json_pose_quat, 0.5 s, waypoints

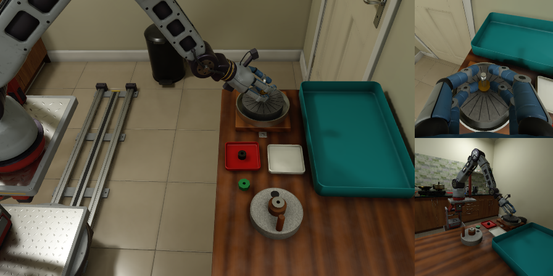R 946 263 925, 73 28 -62, 36 -93 0, 15, tips 19 -16 147, 18 16 147, -18 17 147, -18 -17 147. Camera 855 -561 1624, -8 66 -75, 100 7 -5
{"arm": {"position": [0.946, 0.263, 0.925], "rotation": [0.078, -0.886, -0.165, -0.426], "gripper": 0.015, "thumb": [0.019, -0.016, 0.147], "index": [0.018, 0.016, 0.147], "middle": [-0.018, 0.017, 0.147], "ring": [-0.018, -0.017, 0.147]}}

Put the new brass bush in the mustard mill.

{"arm": {"position": [0.945, 0.263, 0.909], "rotation": [0.079, -0.886, -0.165, -0.427], "gripper": 0.016, "thumb": [0.018, -0.016, 0.147], "index": [0.018, 0.017, 0.147], "middle": [-0.018, 0.004, 0.142], "ring": [-0.018, -0.005, 0.143]}}
